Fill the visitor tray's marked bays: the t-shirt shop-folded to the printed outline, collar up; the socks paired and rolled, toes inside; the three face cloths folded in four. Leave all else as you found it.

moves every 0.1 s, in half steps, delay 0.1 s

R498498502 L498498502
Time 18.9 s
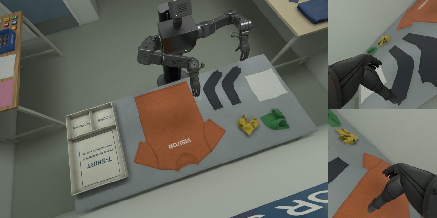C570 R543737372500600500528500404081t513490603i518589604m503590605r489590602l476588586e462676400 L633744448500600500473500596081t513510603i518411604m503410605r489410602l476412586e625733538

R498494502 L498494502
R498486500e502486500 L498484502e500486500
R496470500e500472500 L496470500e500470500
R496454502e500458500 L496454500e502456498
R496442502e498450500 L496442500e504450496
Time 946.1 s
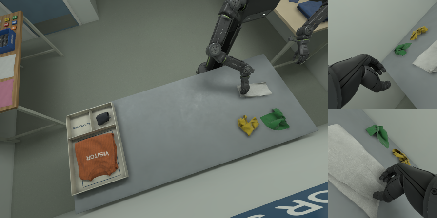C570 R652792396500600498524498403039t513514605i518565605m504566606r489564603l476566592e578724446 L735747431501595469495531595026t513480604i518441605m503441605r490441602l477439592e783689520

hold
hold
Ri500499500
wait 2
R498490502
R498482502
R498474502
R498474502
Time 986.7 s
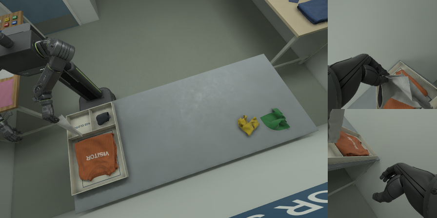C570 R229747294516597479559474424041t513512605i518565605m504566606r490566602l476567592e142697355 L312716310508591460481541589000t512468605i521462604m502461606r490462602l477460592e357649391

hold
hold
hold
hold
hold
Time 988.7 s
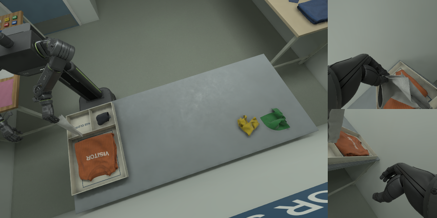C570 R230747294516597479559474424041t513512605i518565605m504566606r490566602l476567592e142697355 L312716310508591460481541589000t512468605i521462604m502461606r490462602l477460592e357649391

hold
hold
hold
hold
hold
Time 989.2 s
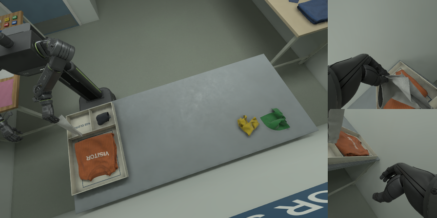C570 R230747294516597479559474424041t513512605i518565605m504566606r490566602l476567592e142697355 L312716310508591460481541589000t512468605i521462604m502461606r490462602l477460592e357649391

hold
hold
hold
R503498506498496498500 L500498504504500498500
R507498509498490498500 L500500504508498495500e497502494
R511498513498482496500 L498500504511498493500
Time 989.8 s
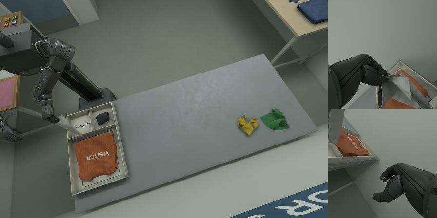C570 R230747294516596479559474424041t513512605i518565605m504566606r490566602l476567592e142697355 L312716310508591460481541589000t512468605i521462604m502461606r490462602l477460592e357649390

R514500515497478494500 L496500504515498490500e491500489
R516500517495474494500 L496500504519498488500e488500485
R518500520495470494500 L496500504523498486500e488502483
R518500520495468492500 L496502504523498486500
R520500520495468492500 L497502506523498486500
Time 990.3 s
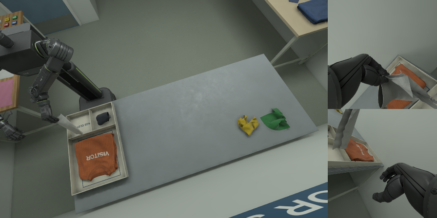C570 R233747297523595480570470436041t513512605i518565605m504566606r490566602l476567592e141696356 L312716311516595472482530594000t512468605i521462604m502461606r490462602l477460592e355648388

R518500520495470492500 L496502504521498486500
R516498519495474494500 L496500504519496488500
R514500515495478494500 L498500504517498488500
R511500513496482496500 L498500504513498491500
L500500504
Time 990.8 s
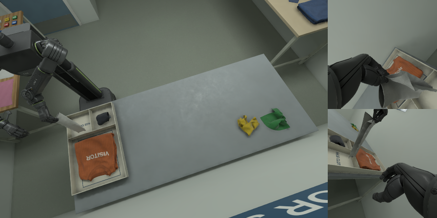C570 R236747301531593482580464452041t513512605i518565605m504566606r490566602l476567592e142694355 L311717312525596487483518597000t512468605i521462604m502461606r490462602l477460592e349645384

R505498506
hold
hold
hold
hold
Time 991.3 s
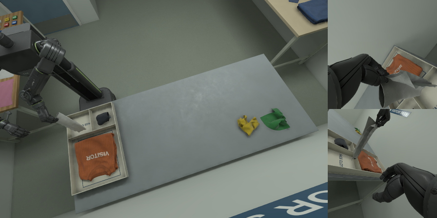C570 R237747302533593483583463458041t513512605i518565605m504566606r490566602l476567592e142693354 L311717312528596491483514598000t512468605i521462604m502461606r490462602l477460592e348645384

hold
L502500504
L504500504
hold
hold
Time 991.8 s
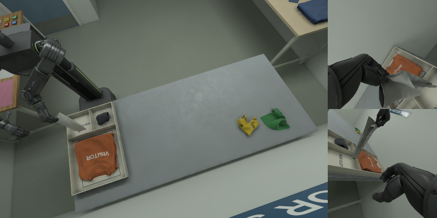C570 R237747302533593483583463458041t513512605i518565605m504566606r490566602l476567592e142693354 L312717312528596491483514598000t512468605i521462604m502461606r490462602l477460592e348645384

hold
hold
hold
hold
hold
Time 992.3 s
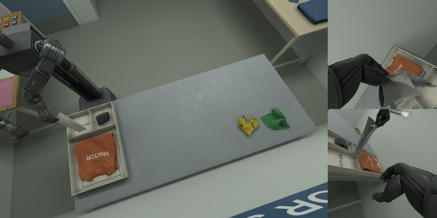C570 R237747302533593483583463458041t513512605i518565605m504566606r490566602l476567592e142693354 L312717312528596491483514598000t512468605i521462604m502461606r490462602l477460592e348645384

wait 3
L502506496
L501512488
L500520480
L500526476
L500534480
L501540486e504544478
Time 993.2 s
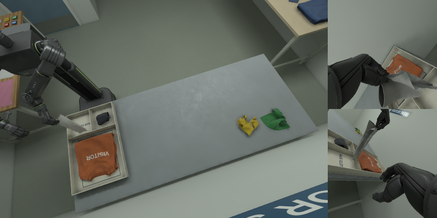C570 R237747302533593483583463458041t513512605i518565605m504566606r490566602l476567592e142693354 L312721309528596491483514598000t512468605i521462604m502461606r490462602l477460592e347647381

L501546494e508548479
L500548504
L497544512
L494540523
L491532533
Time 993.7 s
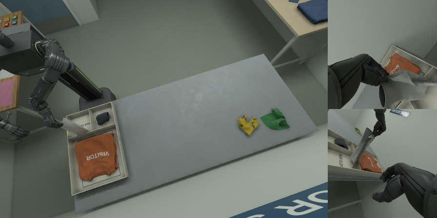C570 R237747302533593483583463458041t513512605i518565605m504566606r490566602l476567592e142693354 L312730308528596491483514598000t512468605i521462604m502461606r490462602l477460592e348655377

L490530541
L488528545
L488530543502498502500e497510494
L488530541e495510492
L488530539e487502489
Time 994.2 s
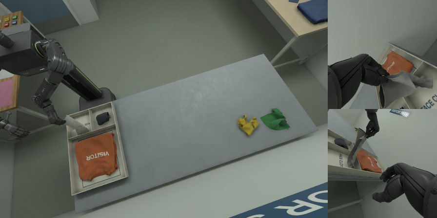C570 R237747302533593483583463458041t513512605i518565605m504566606r490566602l476567592e142693354 L309737314528596491483514597000t512468605i521462604m502461606r490462602l477460592e349659376

L488530539502498500500e487506487
L490532539502498500500e489510487
L490532539504498500500
L490534539
L492536537504498500500
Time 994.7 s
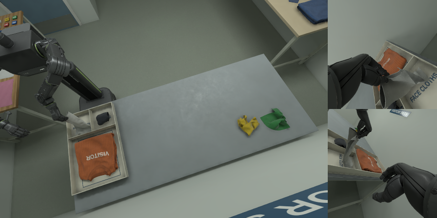C570 R237747302533593483583463458041t513512605i518565605m504566606r490566602l476567592e142693354 L306744323528596493481513597000t512468605i521462604m502461606r490462602l477460592e347661374

L491536535504498502500
L491536535
L489536535502498502500
L489536535e488524485
L491538535504498500500
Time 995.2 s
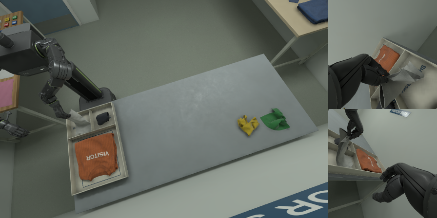C570 R237747302533593483583463458041t513512605i518565605m504566606r490566602l476567592e142693354 L304753331527596496480510597000t512468605i521462604m502461606r490462602l477460592e346666371

L491538533
L491538531504498502500
L491538531e485520485
L493538531502498502500e478520484
L493538529502498500500
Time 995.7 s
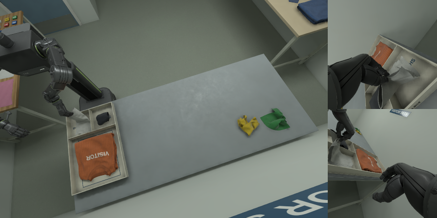C570 R237747302533593483583463458041t513512605i518565605m504566606r490566602l476567592e142693354 L302760337527596498479508597000t512468605i521462604m502461606r490462602l477460592e343672368

L493534527504498500500
L496528522e489520491
L498522516e487510491
L499514510
hold
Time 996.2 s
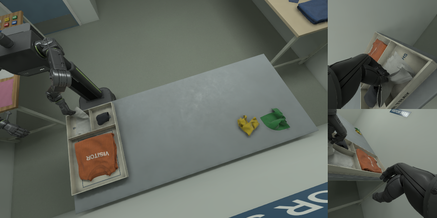C570 R237747302533593483583463458041t513512605i518565605m504566606r490566602l476567592e142693354 L300769343527596501478506597000t512468605i521462604m502461606r490462602l477460592e339677365

L500500504
hold
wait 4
L504498496502500502500
L507496489504502504500
L510494481504504504500
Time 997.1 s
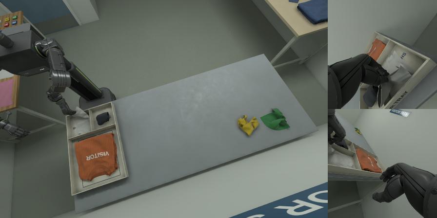C570 R237747302533593483583463458041t513512605i518565605m504566606r490566602l476567592e142693354 L300769343527596501478505597000t512468605i521462604m502461606r490462602l477460592e339677365

L514494475507506505500
L517494468509506505500
L519496464509506507500
L519498464511506507500
L517502464511506509500e528504517
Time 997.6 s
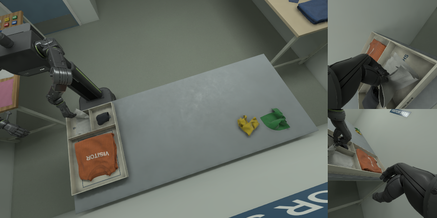C570 R237747302533593483583463458041t513512605i518565605m504566606r490566602l476567592e142693354 L303769337523597506481499598000t512468605i521462604m502461606r490462602l477460592e343674368

L519506464513506509500e534520521
L517514466513504509500e532536519
L519520466513504507500e523538514
L517522466513504507500e519542512
L517522468513506507500e517542510
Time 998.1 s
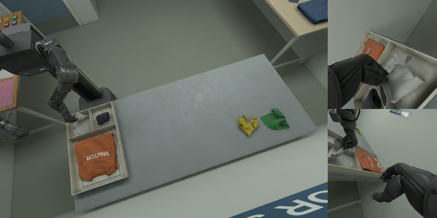C570 R237747302533593483583463458041t513512605i518565605m504566606r490566602l476567592e142693354 L306771329518597515486488598000t512468605i521462604m502460606r490462602l477460592e349677371

L515524470513506509500e513540509
L515524472513504509500e509540507
Re504498496 L513528473513504509500e505544506
L513528473513504507500e496536498
L513530473513504507500e489528495
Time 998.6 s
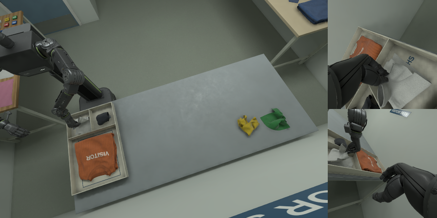C570 R237747302533593483583463458041t513512605i518565605m504566606r490566602l476567592e142694354 L309776323514596524490478597000t512468605i521462604m502460606r490462602l477460592e351686373

L512532475513504507500
L512530475513502507500
L512528477513502505500
L510526479513502505500
L508520483509500505500
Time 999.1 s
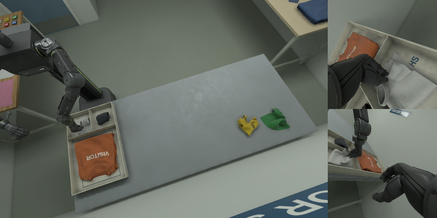C570 R237747302533593483583463458041t513512605i518565605m504566606r490566602l476567592e142692354 L312783316509593535494466594000t512468605i521462604m502460606r490462602l477460592e348692371

L505516487506500503500
L503508494
hold
hold
hold
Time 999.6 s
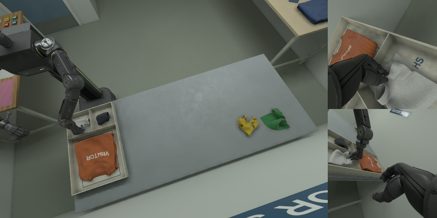C570 R237747302533593483583463458041t513512605i518565605m504566606r490566602l476567592e142692354 L313787314507592539495461592000t512468605i521462604m502460606r490462602l477460592e345695370

hold
L504496500494500501500
L506494495488500501500
L507492493484500500500
L505492493484500500500
L504494498
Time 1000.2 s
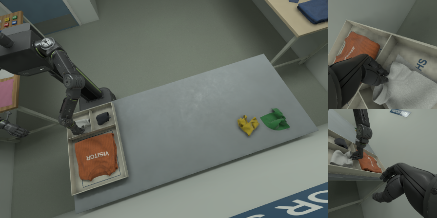C570 R237747302533593483583463458041t513512605i518565605m504566606r490566602l476567592e142692354 L314786312507594533495467594000t512468605i521462604m502460606r490462602l477460592e347695371

L502496500494500501500
hold
L500498502
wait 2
Lt502486494i496504498m501501497r499496501l499496500
Lt501499498i497493501m500491499r500490501l499489501
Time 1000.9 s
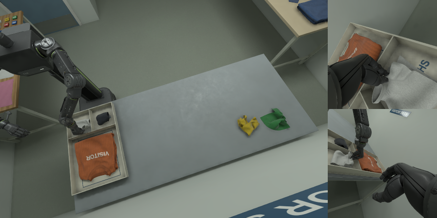C570 R237747302533593483583463458041t513512605i518565605m504566606r490566602l476567592e142692354 L314785312507595530495471596000t512468605i521462604m502460606r490462602l477460592e348694372

Lt501509499i498484501m501485499r499484500l499484501
Lt502511500i499482502m501487500r500488500l501485500
Lt502511500i498485498m501487500r501493499
Lt500505500i499492499m501486501r500494500
Lt500501500i499498499m501486501r501494500
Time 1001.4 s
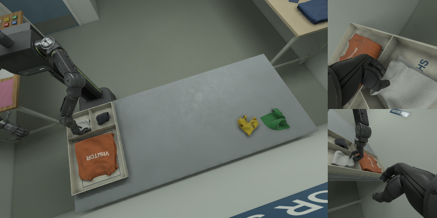C570 R237747302533593483583462458041t513512605i518565605m504566606r490566602l476567592e142692354 L314785312507595529495471596016t513477604i518445606m503451604r489448602l476443592e348694372

Lm501484502r500493500
Lm500484503
Lm500483503r500494500
Lm500483504r500494501
Lm500482504
Lm499481504r499494501
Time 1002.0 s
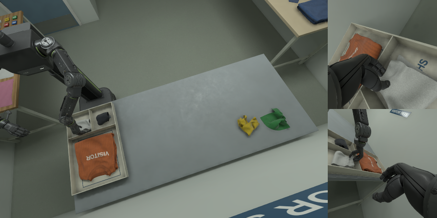C570 R237747302533593483583462458041t513512605i518565605m504566606r490566602l476567592e143692354 L314785313507596528494472596021t513478604i517443605m504447603r490444601l477441592e348694372

hold
Lm499481502r499494501
Lm499482502
hold
Lr500498500
Lm500487501
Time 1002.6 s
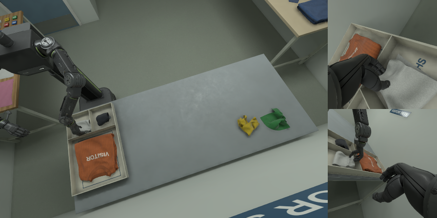C570 R237747302533593483583463458041t513512605i518565605m504566606r490566602l476567592e142692354 L314785312507596528495472596024t513478604i517443605m503441606r489439602l477441592e348694372

Lm500489501r500502500
Lm500491501r500504500
hold
Lm500494500
Lm500496500
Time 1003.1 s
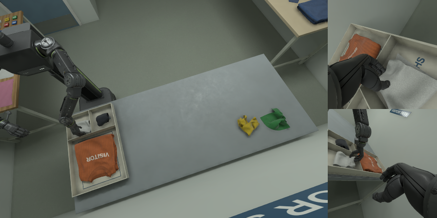C570 R237747302533593483583463458041t513512605i518565605m504566606r490566602l476567592e142692354 L314785312507596528495472596026t513478604i517443605m503436607r489442602l477441592e348694372

Lm500498500
Lm501500500
Lm500501499
Lm500502499
Lm500503499
Lm500503500
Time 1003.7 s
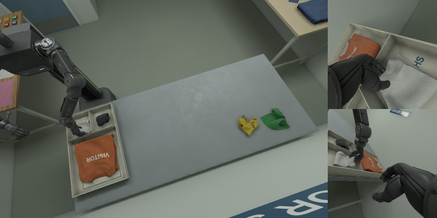C570 R237747302533593483583463458041t513512605i518565605m504566606r490566602l476567592e142692354 L314785311507595529495471596025t513478604i517443605m503438606r489442602l477441592e348694372

L502498502m500503500
L502492502m500503500
L502484500498500500500e500490496
L502480500e502486498
L504476498496500498500m500501500e502482498
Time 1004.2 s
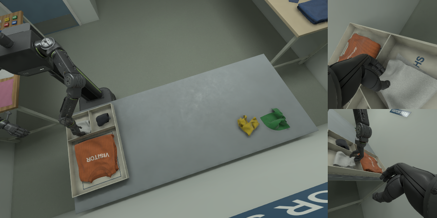C570 R237747302533593483583463458041t513512605i518565605m504566606r490566602l476567592e142692354 L314784311507595529495471596023t513478604i517443605m503442605r489442602l477441592e348694372

L504474500
L504476498496500500500
L504480500
L502486500498500500500
hold
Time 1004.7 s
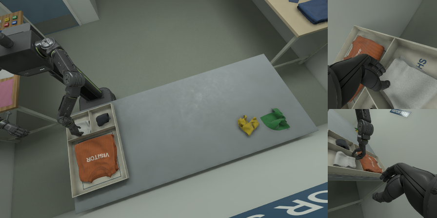C570 R237747302533593483583463458041t513512605i518565605m504566606r490566602l476567592e142693354 L315780310507596527495473596023t513478604i517443605m504443605r489442602l477441592e349690372

hold
hold
L503498508498500500500t500498500i500501500m500503500r500503500l500503500
L504496516494498503500t500495500i500504500m500505500r500506500l500505500
L505496526492496503500
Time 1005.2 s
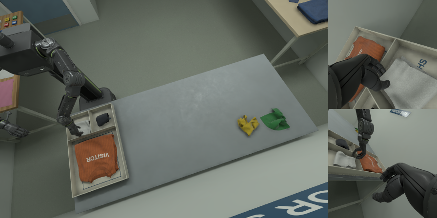C570 R237747302533593483583463458041t513512605i518565605m504566606r490566602l476567592e142693354 L315779310508596526495474596022t513478604i517443605m504444605r489443602l477442592e350690372

L505496534490496503500i500504500
L504496540490496503500i501500500
L504496542488494505500t501493498i500503499m500503499
L504496542488494505500t500499500i501500500m500501500
L502498544486492505500t500494498i500503499m500502499
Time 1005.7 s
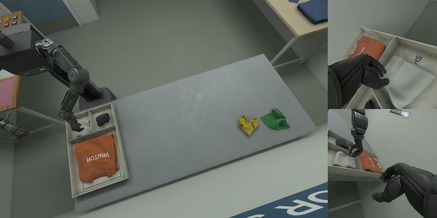C570 R237747302533593483583463458041t513512605i518565605m504566606r490566602l476567592e142693354 L315778317504598519492482598010t513471604i518448605m504449605r489448602l477446592e356690378

L502504544486492503500t501490497i500505499m500502499
L501510546486492503500t500503501i500500501m500499500e523516530
L500514544486492503500
L500520542486492503500t499508502
L499524532488492503500
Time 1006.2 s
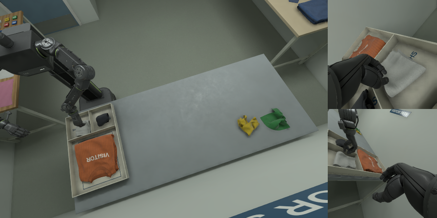C570 R237747302533593483583463458041t513512605i518565605m504566606r490566602l476567592e142693354 L316780326501600508486492599010t513471604i518449605m504449605r489448602l477446592e362693385

L498528522490494501500
L499530512492496501500
L501534508
L500536504496500500500
L500536504496500498500
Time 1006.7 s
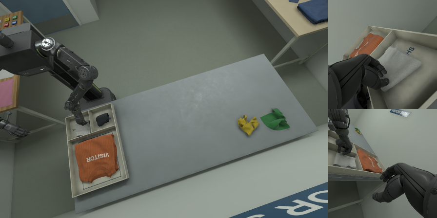C570 R237747302533593483583463458041t513512605i518565605m504566606r490566602l476567592e142693354 L315786330500600502483498598012t513473604i518448606m504449605r489448602l477446592e363699389

L500530502
L500524504
L498514502
hold
hold
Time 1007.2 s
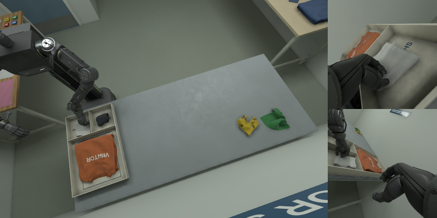C570 R237747302533593483583463458041t513512605i518565605m504566606r490566602l476567592e142693354 L315792330500600500483500599012t513473604i518448606m504449605r489448602l477446592e362704389

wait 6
L500486500498500500500e502486496
L500472500
L500454500496500500500
L500444502496500498500
L502432500492500499500
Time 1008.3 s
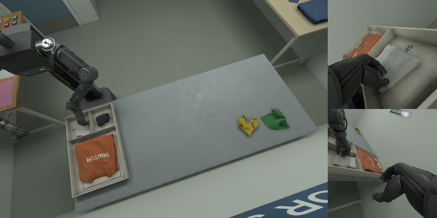C570 R237747302533593483583463458041t513512605i518565605m504566606r490566602l476567592e142693354 L315788330500600499483501599012t513473604i518448606m504449605r489448602l477446592e363702389

L502426500490502499500
L504422496488502499500e517460514
L505420493488502497500
L509422489488502497500
L511422487486502497500
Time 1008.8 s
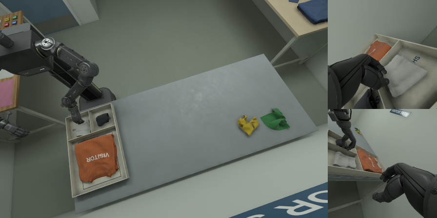C570 R237747302533593483583463458041t513512605i518565605m504566606r490566602l476567592e142693354 L316772328501600492484508598012t513473604i518448606m504449605r489448602l477446592e367694393

L515422485486502497500
L516424482486502497500
L516428478486502499500e512468517
L516436480488502499500e510470515
L512446483490502499500e505472508
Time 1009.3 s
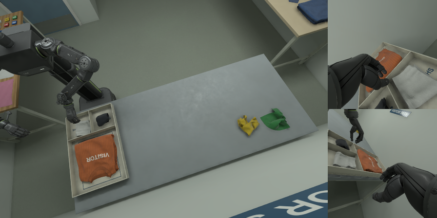C570 R237747302533593483583463458041t513512605i518565605m504566606r490566602l476567592e142693354 L319757325503598482485518597012t513473604i518448606m504449605r489448602l477446592e370687397

L511458487492502499500e505480508
L507474491e502490504
hold
hold
hold
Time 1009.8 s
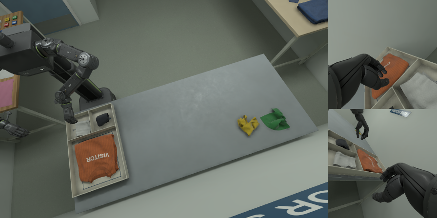C570 R237747302533593483583463458041t513512605i518565605m504566606r490566602l476567592e142693354 L321747321503597476487524596012t513473604i518448606m504449605r489448602l477446592e371683399

hold
B500503500
B501508500
B503515500
R506498503500500500500 B504521500
B505527500
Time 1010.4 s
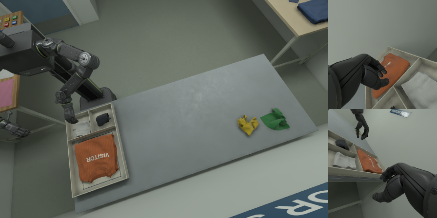C570 R240747302534593483582462458041t513512605i518565605m504566606r490566602l476567592e145693354 L323747321504597476487524596012t513473604i518448606m504449605r489448602l477446592e375683400

B506532499
B507537499
B507542500
B508547500
B509552499
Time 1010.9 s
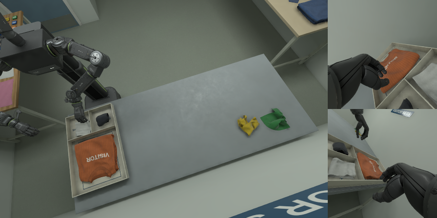C570 R256747303534593483582462458041t513512605i518565605m504566606r490566602l476567592e163693356 L339747322503597476487524596012t513473604i518448606m504449605r489448602l477446592e393683401

B510556499
B510560500
B511563500
B511566499
B512568499
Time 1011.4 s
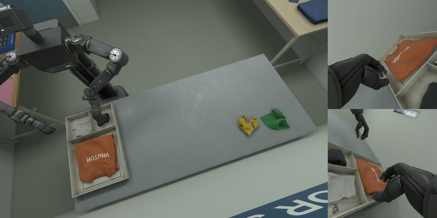C570 R289747307533593483582462457041t513512605i518565605m504566606r490566602l476567592e194693360 L373747326503597476487524596012t513473604i518448606m504449605r489448602l477446592e423683404

B512570499
B513572499
B513573499
B513573500
B513573500
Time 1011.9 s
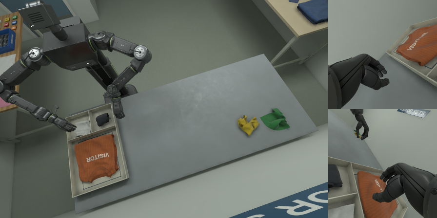C570 R327747311533593483582462457041t513512605i518565605m504566606r490566602l476567592e232693364 L410747329503597476487524596012t513473604i518448606m504449605r489448602l477446592e461683408

B513572499
B512571499
B512570499
B512568499
B512566499
